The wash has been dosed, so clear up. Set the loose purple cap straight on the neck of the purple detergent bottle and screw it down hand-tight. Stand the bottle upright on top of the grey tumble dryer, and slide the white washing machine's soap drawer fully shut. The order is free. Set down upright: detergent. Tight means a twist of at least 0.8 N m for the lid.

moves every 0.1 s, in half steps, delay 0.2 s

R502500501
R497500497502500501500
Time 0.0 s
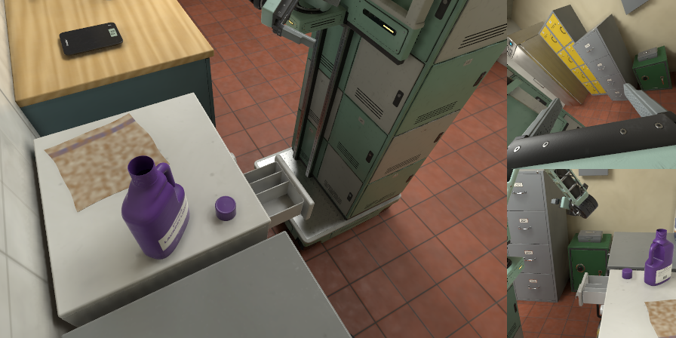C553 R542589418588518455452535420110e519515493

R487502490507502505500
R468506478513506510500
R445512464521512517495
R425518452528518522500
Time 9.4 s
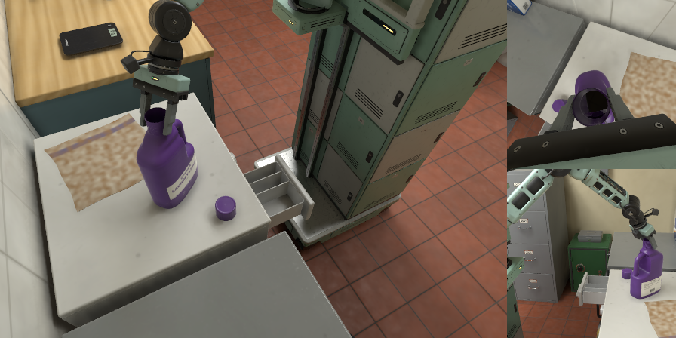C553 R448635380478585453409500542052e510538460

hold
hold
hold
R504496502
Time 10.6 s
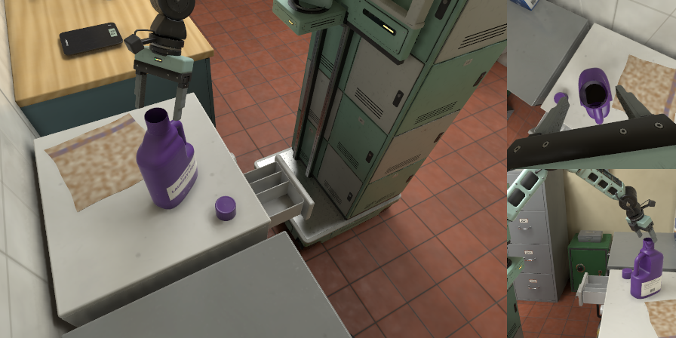C553 R451624384479586454406494532083e515531465

R563500463539410527500
R562506461538406524500
R561512462537404520500
R558518464534400516500
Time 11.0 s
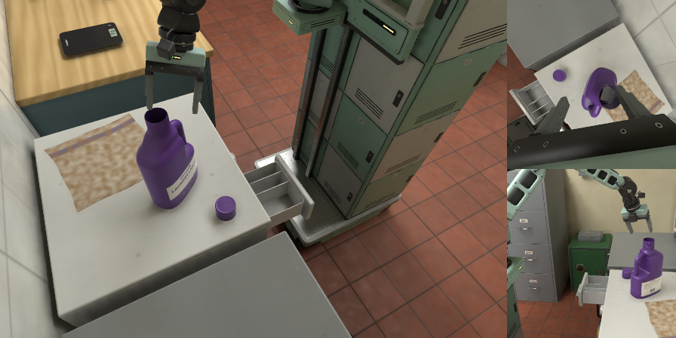C553 R461620380485593466405476479083e519532462

R555530467531400515500
R552542469528400511500
R546556472524398510500
R541566474521396507503
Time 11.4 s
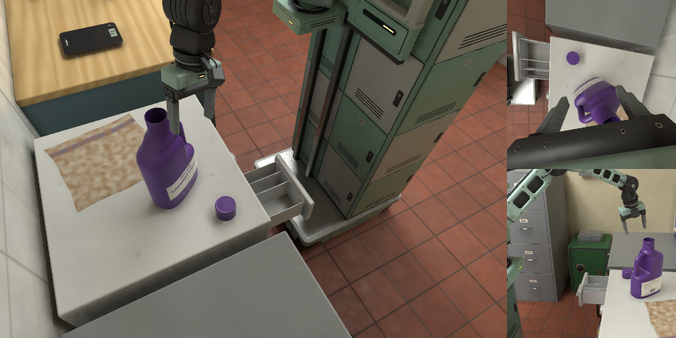C553 R472624373491598480442478421083e518539455

R534580480517398505500
R534592481516396504500
R528604485514398504500
R522612488510400502504
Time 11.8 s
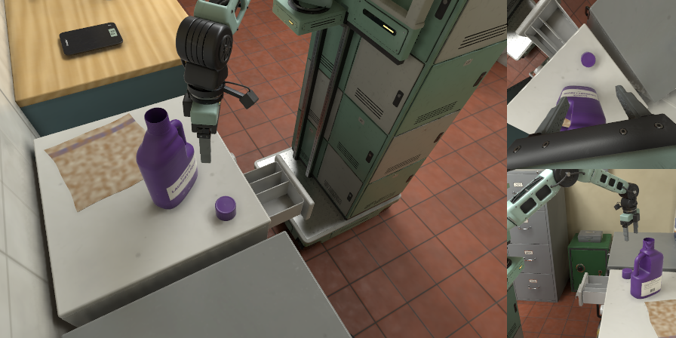C553 R480637368496599491506491401083e514549447

R519616491508404501500
R516612492506408500500
R516600492506418500500
R513586495504430500500
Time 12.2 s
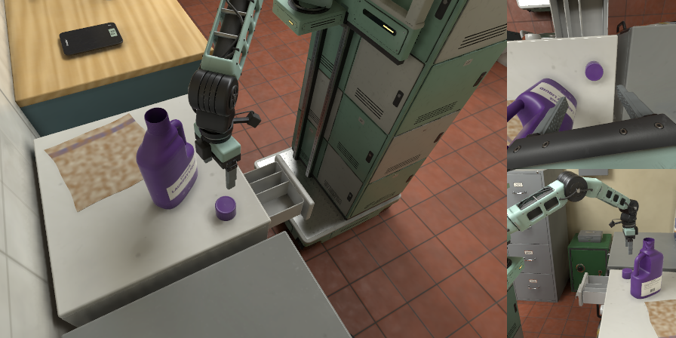C553 R484655365498600496561498421087e510564441

R510558496503450499500
R507536499500468500500
R504516500
R503504499500494500500
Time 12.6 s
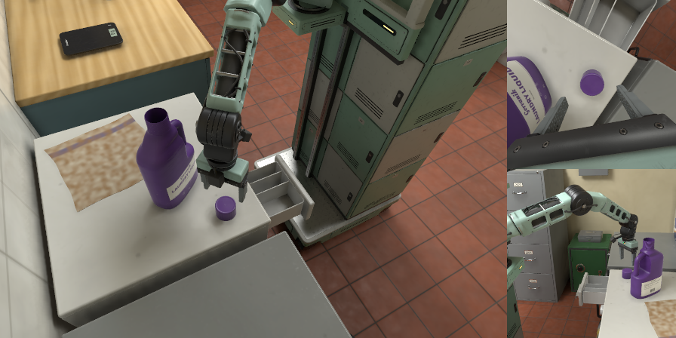C553 R486675364500600500593500464087e507577437

hold
hold
hold
R502510501
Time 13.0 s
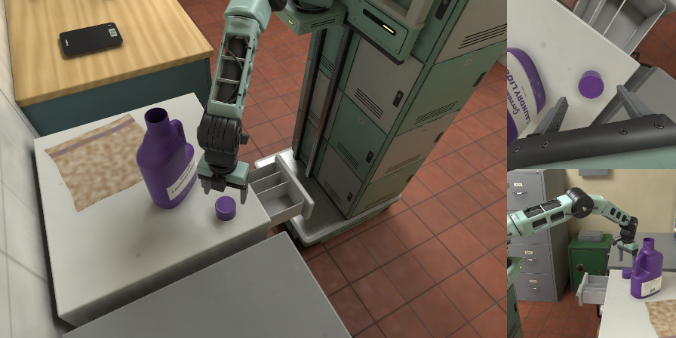C553 R487677363500600500596500471087e507579436

R502524501
R502544501
R502556501500500500495
R502560501
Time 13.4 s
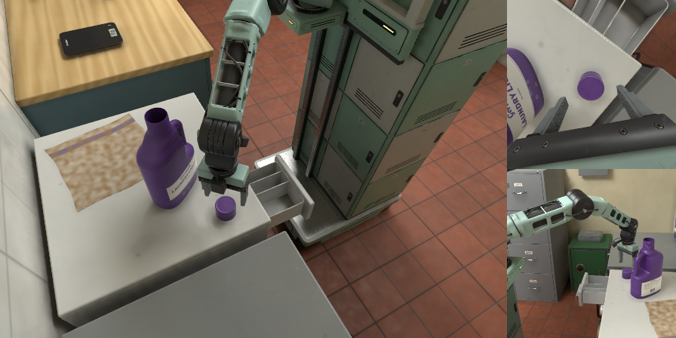C553 R487681363500600500596500471087e507581436

R501552503499500502488
R500540500
R501530503
R502516501
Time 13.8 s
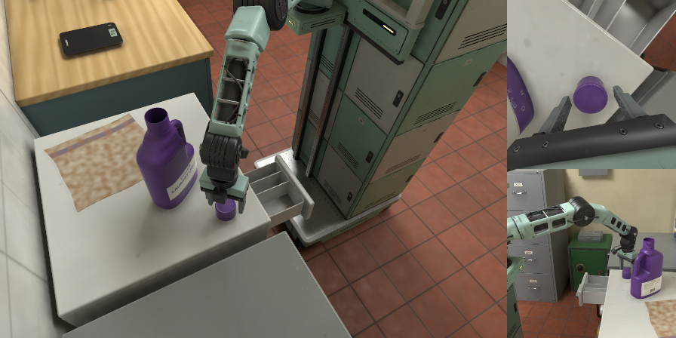C553 R487691363500600500596500471075e507589434

hold
hold
R502496501500500500460
R502496501500500500460
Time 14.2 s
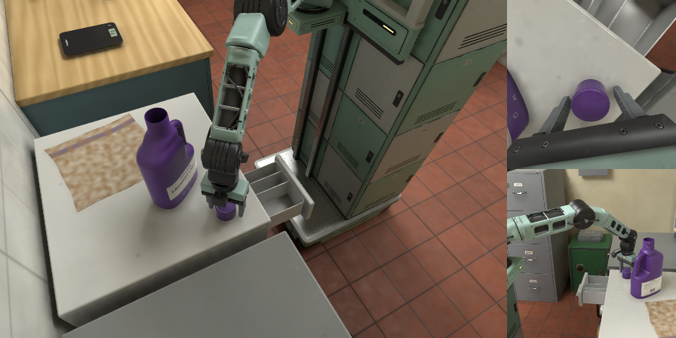C553 R487695363500600500596500471075e507592434

R502498501500500500460
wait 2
R500496500500500500460
R499496502500500500490
R501490503500500500490
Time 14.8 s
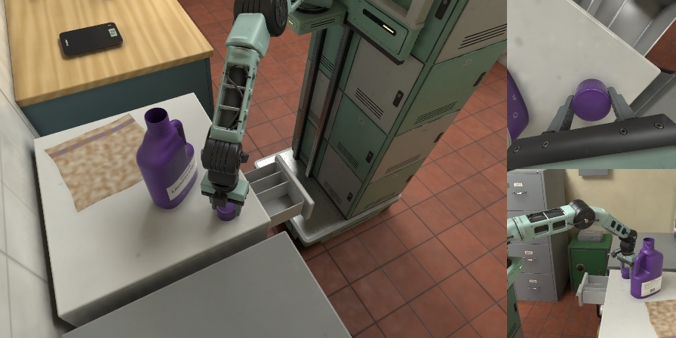C553 R487695363500600500596500471057e507592434

R502484501500500500490
R502470501
R502464501
R502464501
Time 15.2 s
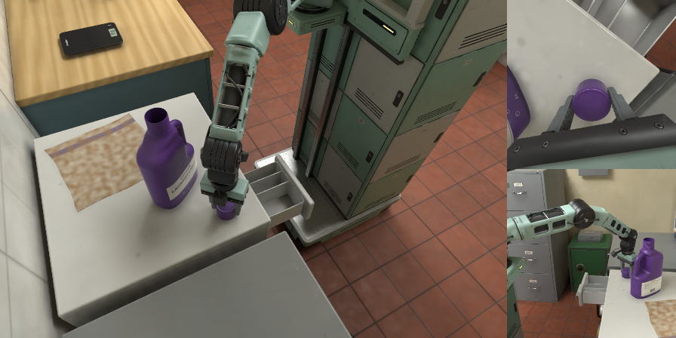C553 R487693363500600500596500471057e507591434

R502476501
R502486501
hold
hold
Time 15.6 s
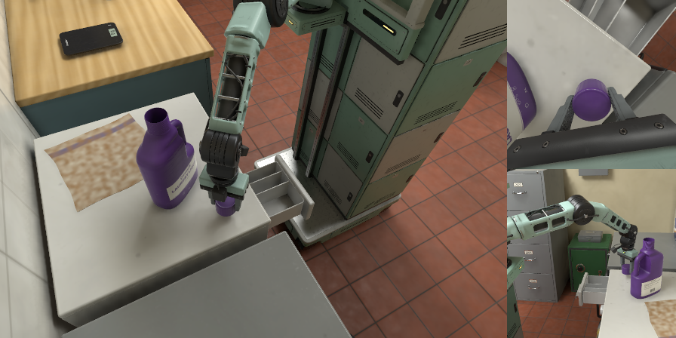C553 R487688363500600500596500471057e507587434

hold
R501488503500494500500
R501472503500484500500
R499444502498466499500
